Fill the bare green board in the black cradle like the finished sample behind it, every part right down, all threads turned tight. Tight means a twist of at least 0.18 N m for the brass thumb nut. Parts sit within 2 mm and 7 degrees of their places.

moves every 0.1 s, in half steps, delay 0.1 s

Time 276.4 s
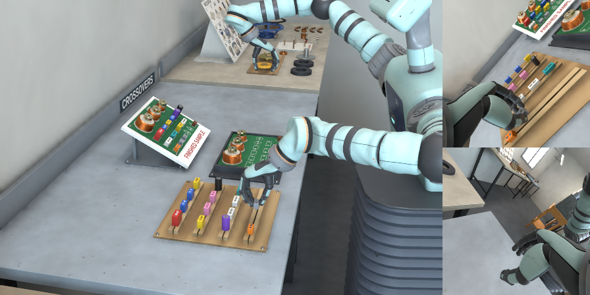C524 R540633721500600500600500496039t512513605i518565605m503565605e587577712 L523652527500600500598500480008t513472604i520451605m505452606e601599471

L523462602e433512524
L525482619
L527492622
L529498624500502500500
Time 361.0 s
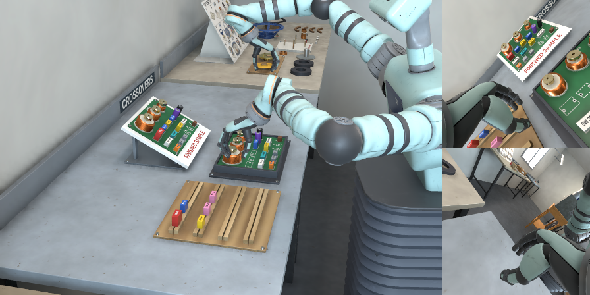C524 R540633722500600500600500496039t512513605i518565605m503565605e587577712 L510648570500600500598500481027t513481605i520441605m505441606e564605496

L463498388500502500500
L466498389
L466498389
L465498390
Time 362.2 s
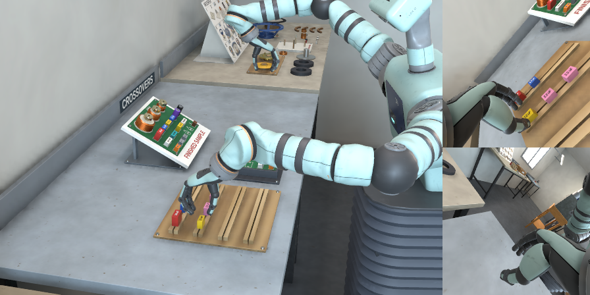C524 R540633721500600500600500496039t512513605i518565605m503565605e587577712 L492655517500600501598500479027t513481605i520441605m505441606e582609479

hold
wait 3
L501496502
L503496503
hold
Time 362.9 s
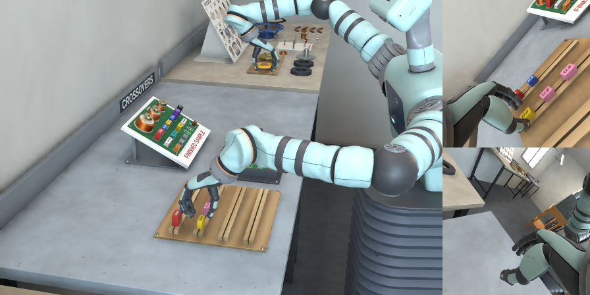C524 R540633721500600500600500496039t512513605i518565605m503565605e587577712 L492656517500600500598500479027t513481605i520441605m505441606e582610479

hold
hold
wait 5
L503506500500498500500t500493500i500505500m500506500
L503514500
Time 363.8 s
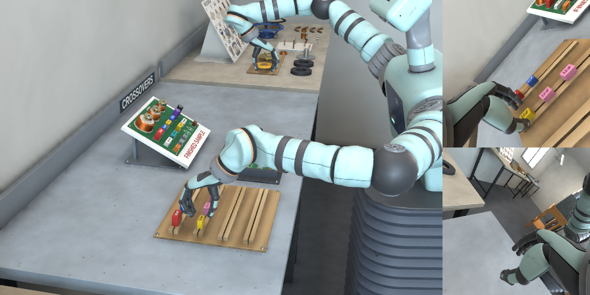C524 R540633722500600500600500496039t512513605i518565605m503565605e587577712 L492657517500600500598500479025t513480605i520442605m505442606e582610479

L503516500i500506500m500506500
L503514500t500494500i500506500m500506500
L503508500t500494500i500506500m500506500
Lt500494500i500506500m500506500
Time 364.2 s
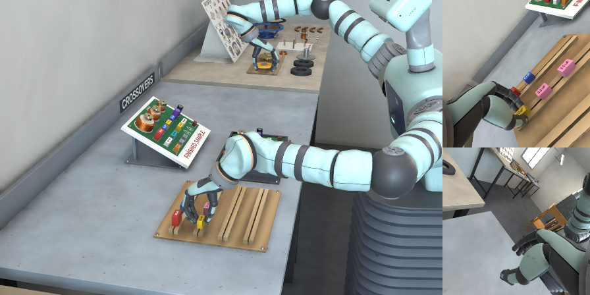C524 R540633721500600500600500496039t512513605i518565605m503565605e587577712 L492660517500600500598500480012t513473605i520448606m505449606e582611479

Lt500499499m500501499
Lt500494498i499503499m500503498
Lt501490496i499504498m500505497
L503496500t501486495i499505497m500506497
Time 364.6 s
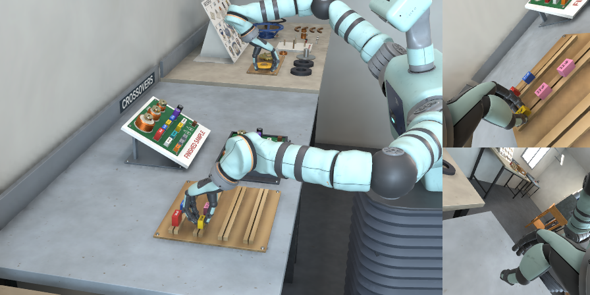C524 R540633722500600500600500496039t512513605i518565605m503565605e587577712 L492660517500600500598500480009t513472605i520451606m505451606e582611479

L503482500t501487496i499505498
L503466503t501488496
L509450516
L515442538
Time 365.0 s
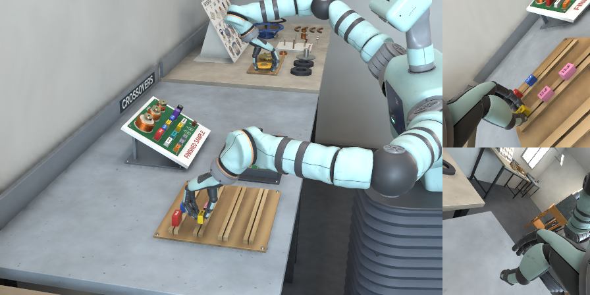C524 R540633721500600500600500496039t512513605i518565605m503565605e587577712 L493654519500600500598500480008t513471604i520450605m505451605e582609479

L527456570
L536474599
L541488610
L541494613
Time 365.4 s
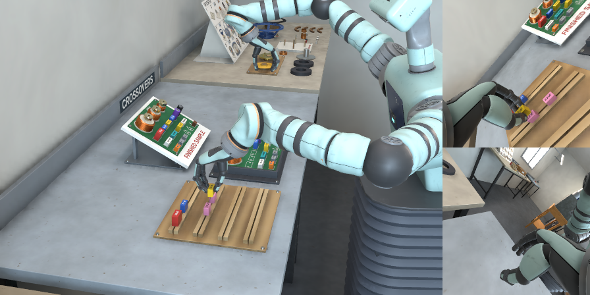C524 R540633722500600500600500496039t512513605i518565605m503565605e587577712 L500648538500600500598500480008t513471604i520450605m505451605e578607482

L541496613
L542498615
L544498613
L542496612
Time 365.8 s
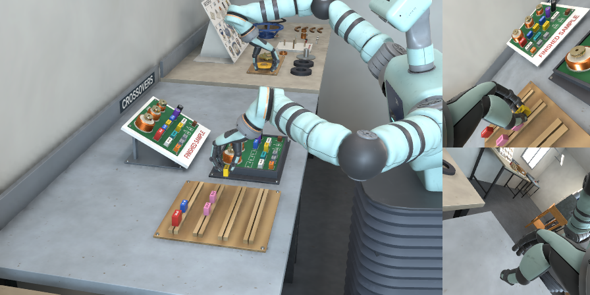C524 R540633722500600500600500496039t512513605i518565605m503565605e587577712 L508648560500600500598500480008t513471604i520450605m505451605e571607489

L541496613
L541498613
L542498612
L542498612
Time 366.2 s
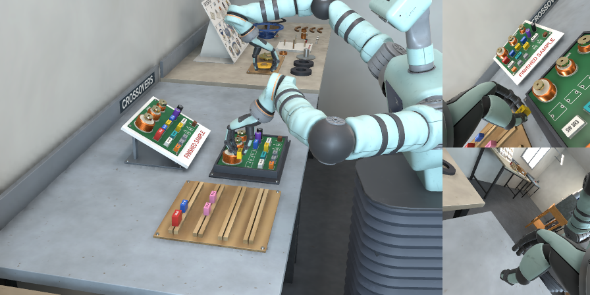C524 R540633722500600500600500496039t512513605i518565605m503565605e587577712 L516648585500600500598500480008t513471604i520450605m505451605e559606505

L540500606
L536504596
L529514573
L521526548
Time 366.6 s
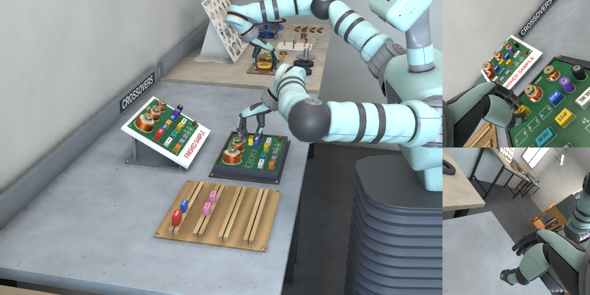C524 R540633722500600500600500496039t512513605i518565605m503565605e587577712 L524650607500600499598500480008t513471604i520450605m505451605e551604526

L511528522
L504524505
L503512497500502500500
hold
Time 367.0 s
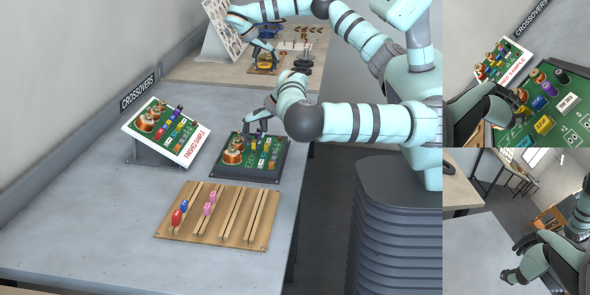C524 R540633722500600500600500496039t512513605i518565605m503565605e587577712 L526656612500600500598500480008t513471604i520450605m505451605e549607532

L503498497
hold
hold
hold
L502496496
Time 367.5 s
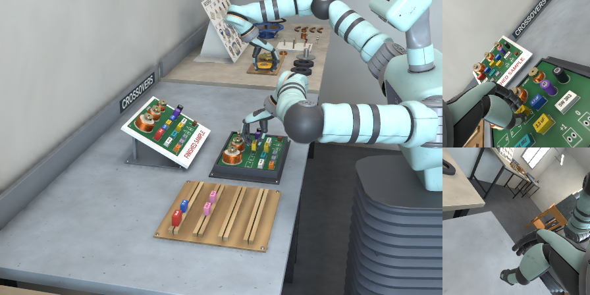C524 R540633722500600500600500496039t512513605i518565605m503565605e587577712 L526656612500600499598500479008t513471604i520450605m505451605e549608532

L500496494
hold
hold
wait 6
L503498497501502502500
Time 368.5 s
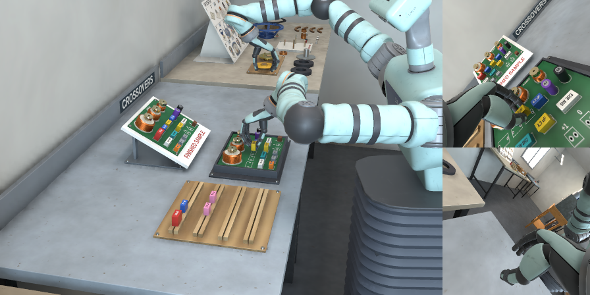C524 R540633722500600500600500496039t512513605i518565605m503565605e587577712 L526656612500600499598500479008t513471604i520450605m505451605e549608532

L503500497t502489497i499506498
L503504497
L502508499
L502510499
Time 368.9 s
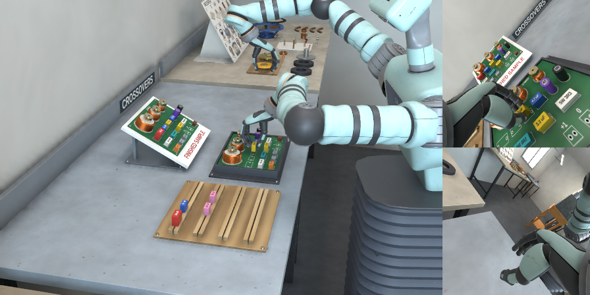C524 R540633722500600500600500496039t512513605i518565605m503565605e587577712 L526657612499600500598501478008t513471605i520450605m505451605e549609531

L503508497
L503504497
hold
hold
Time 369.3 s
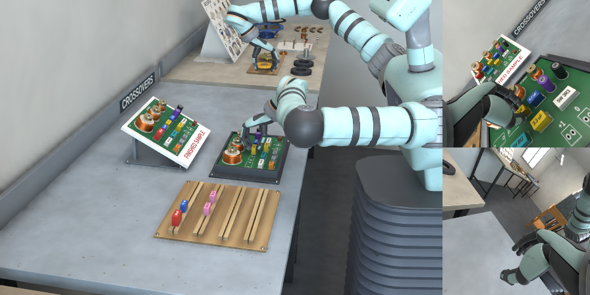C524 R540633722500600500600500496039t512513605i518565605m503565605e587577712 L526659612499600500598500478008t513471605i520450605m506451605e549610531

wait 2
Lt501494498i499503499m500503499
L502496499t500499500i500500501m500501500
Lt500501500i500499500m500499500
Lt500502500i500498500m500498500
Li500498499m500497499
L503494497t500503500i500497500m500497500
L503482497t500508500i500492500m500492500
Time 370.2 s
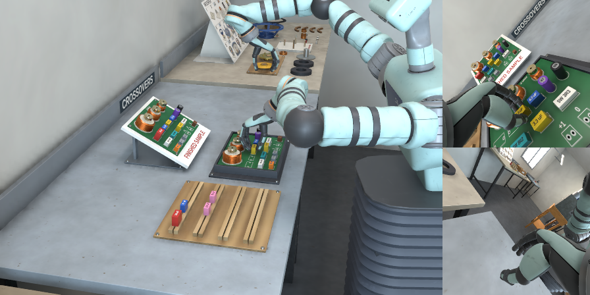C524 R540633722500600500600500496039t512513605i518565605m503565605e587577712 L526659612500600500598500478012t513473605i520448605m506448605e549610531

L500468494
L492456478
L480448459
L462460429
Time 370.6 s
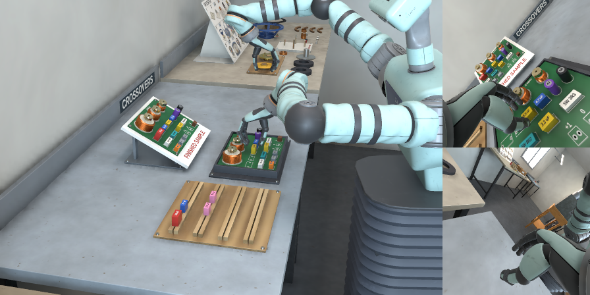C524 R540633722500600500600500496039t512513605i518565605m503565605e587577712 L525653610499600500598501478026t513480605i520441606m506442605e550607529

L448478404
L442490391
L442496391
L443498393t499500500
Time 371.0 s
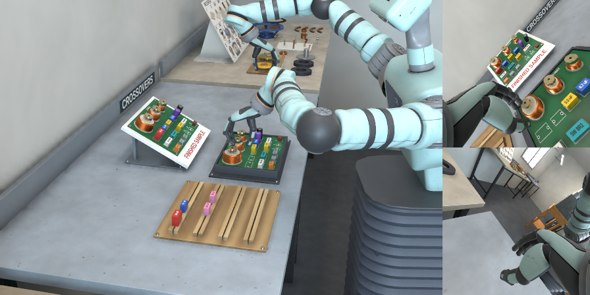C524 R540633722500600500600500496039t512513605i518565605m503565605e587577712 L513648588500600500598500478028t513481605i520441606m506441605e557607508

L443496393
L442496394
L442498394500498500500
L442498394
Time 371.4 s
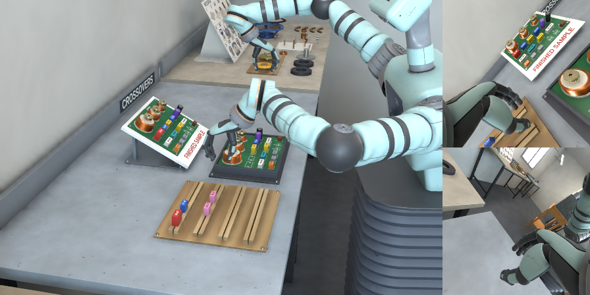C524 R540633722500600500600500496039t512513605i518565605m503565605e587577712 L499648565500600501598500478028t512481605i520441606m506441605e564609496

L443498393
L446500399
L452506409
L463518431
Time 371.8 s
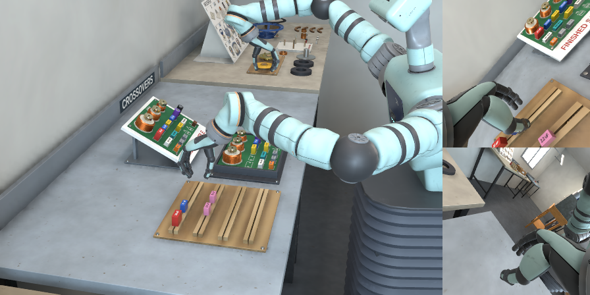C524 R540633722500600500600500496039t512513605i518565605m503565605e587577712 L488648545500600501598500479028t512481605i520441606m506441605e568610492

L475528453
L489528475
L499524493
L503514500
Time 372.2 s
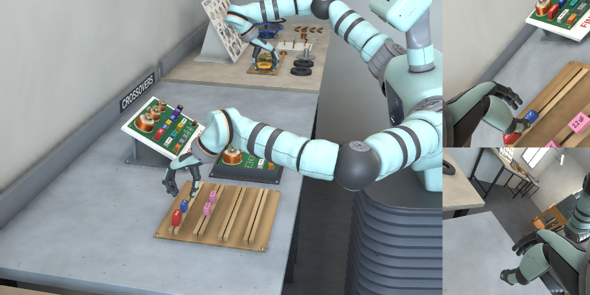C524 R539633721500600500600500496039t512513605i518565605m503565605e587577712 L482654534500600501598500479028t512481605i520441606m506441605e569614491

hold
hold
hold
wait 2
L503496503
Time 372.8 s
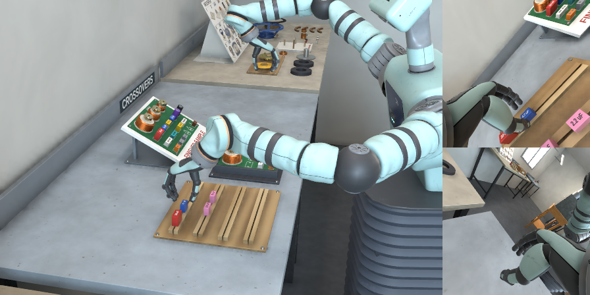C524 R540633722500600500600500496039t512513605i518565605m503565605e587577712 L482656534500600501598500479028t512481605i520441606m506441605e569615491

hold
hold
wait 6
L504506499t500493500i500506500m500505500
L504516499499498498500
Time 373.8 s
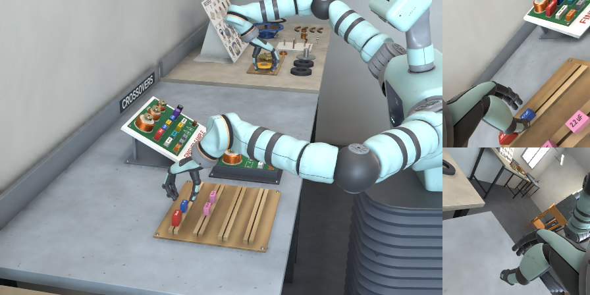C524 R540633722500600500600500496039t512513605i518565605m503565605e587577712 L482656534500600501598500479028t512481605i520441606m506441605e569615491

L503518500i500506500m500505500
L503514500t500494500i499507500m500506500
L503508500t500494500i499506500m500505500
Lt500494500i500507500m500506500
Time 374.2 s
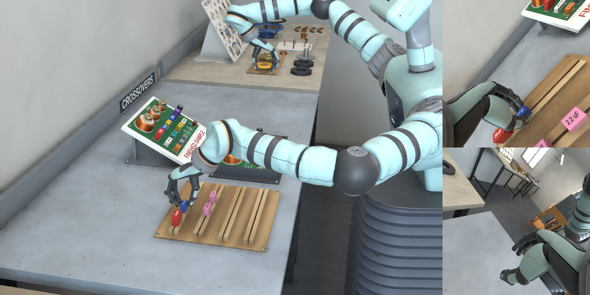C524 R540633722500600500600500496039t512513605i518565605m503565605e587577712 L482660534501600500598499480015t512474605i520447606m506447605e568616491

Lt500497500i500504500m500506500
Lt501495498i500503499m500502499
Lt501491497i499505498m499503498
L502496499t502486495i498506497m499504497
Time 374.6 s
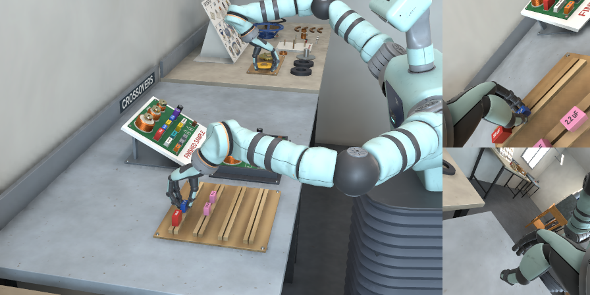C524 R540633722500600500600500496039t512513605i518565605m503565605e587577712 L482660534500600500598500480009t512472605i520451606m506450606e568617491

L502484499
L504470502t501488496
L511452512
L520442525i499507497e495470504
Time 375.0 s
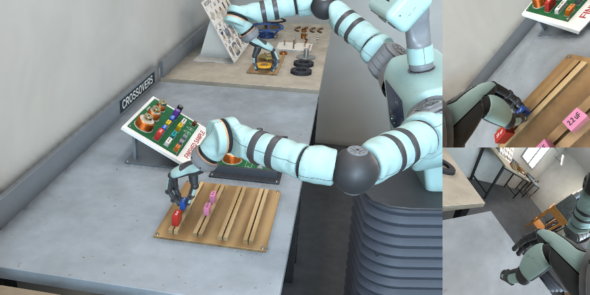C524 R540633721500600500600500496039t512513605i518565605m503565605e587577712 L482657535501600500598499480008t512470605i520451606m505450605e568614491

L536454553e495472507
L551472583
L559486595
L562494598
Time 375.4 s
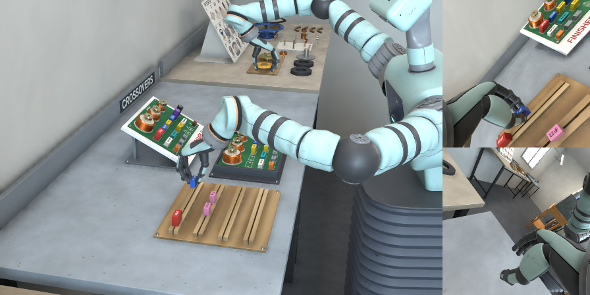C524 R540633722500600500600500496039t512513605i518565605m503565605e587577712 L491648548500600500598500480008t512470605i520451605m505450605e567609493

L562496598
L560496596
L562498595
L563498596501502502500
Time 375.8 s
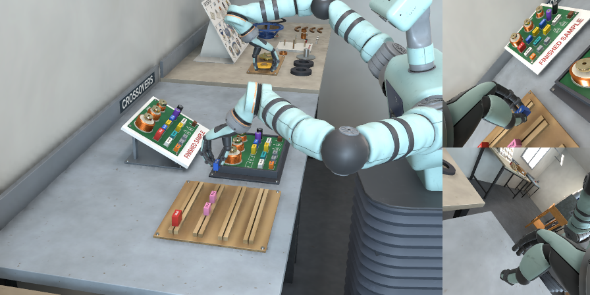C524 R540633722500600500600500496039t512513605i518565605m503565605e587577712 L502648567500600499598500480008t512470605i520451605m505450605e563608498

L563498596
L560498596502500499500
L557500589
L550506578
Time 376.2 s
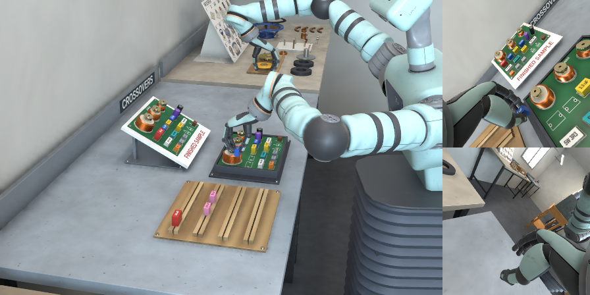C524 R540633722500600500600500496039t512513605i518565605m503565605e587577712 L515648588500600500598500479008t512470605i520451605m505450605e556606510

L540516558
L527526537
L515528517
L505522503
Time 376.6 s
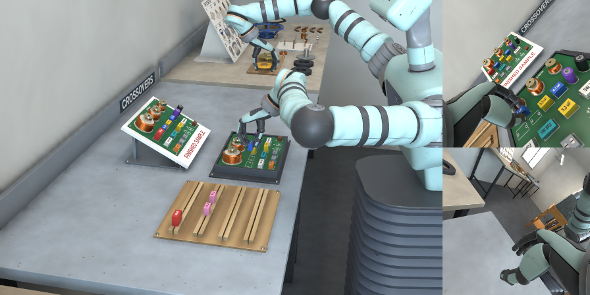C524 R540633722500600500600500496039t512513605i518565605m503565605e587577712 L524653603500600500598500479008t512470605i520451605m505450605e551607523

L503512497
hold
hold
Li499506498m500506497
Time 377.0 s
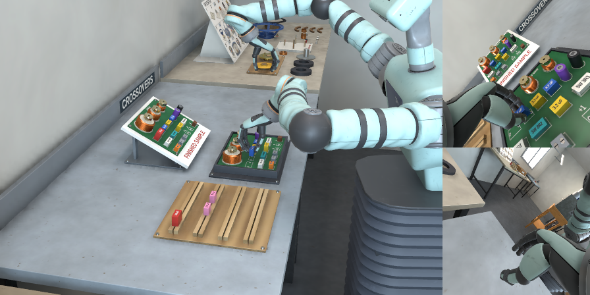C524 R540633722500600500600500496039t512513605i518565605m503565605e587577712 L524656603500600500598500479008t512470605i520451605m505450605e551609523

hold
hold
L500498497
L499498496
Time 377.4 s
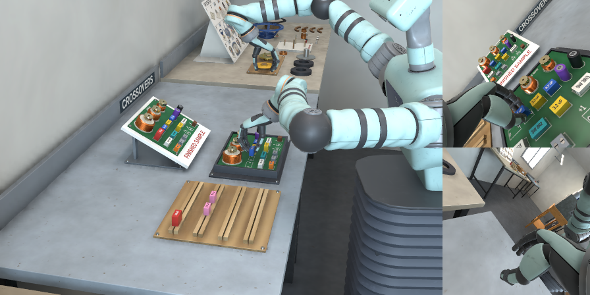C524 R540633722500600500600500496039t512513605i518565605m503565605e587577712 L524656603500600500598500479007t512471605i520451605m505450605e551609523

hold
hold
L503496497
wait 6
L503498497500498500500
L503500497500494500500
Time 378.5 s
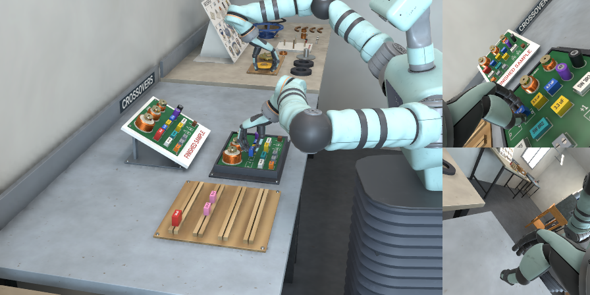C524 R540633722500600500600500496039t512513605i518565605m503565605e587577712 L524656602500600500598500479007t512471605i520451605m505450605e551609522

L503504497
L503506500
L503508500
L503508497
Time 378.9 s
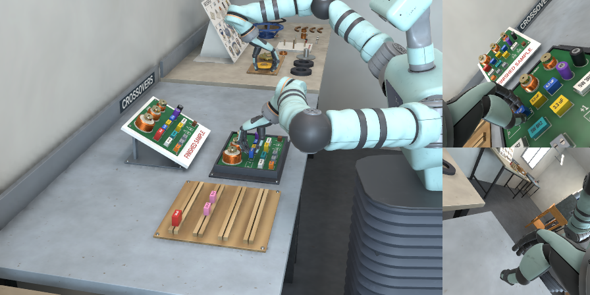C524 R540633722500600500600500496039t512513605i518565605m503565605e587577712 L524657602500600500598500482007t512471605i520451605m505450605e551609523

L503504497
hold
hold
hold
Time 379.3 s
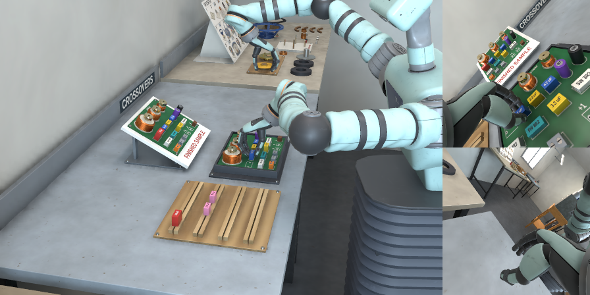C524 R540633722500600500600500496039t512513605i518565605m503565605e587577712 L524659602500600500598500482007t512471605i520451605m506451605e551610523

hold
Lt501494498i500503499m500502499
L502496499t500499500i500501500m500500501
Lt500501500i500499500m500499500
Lt500501500i500498500m500498500
Lt500502500i500497500m500497500
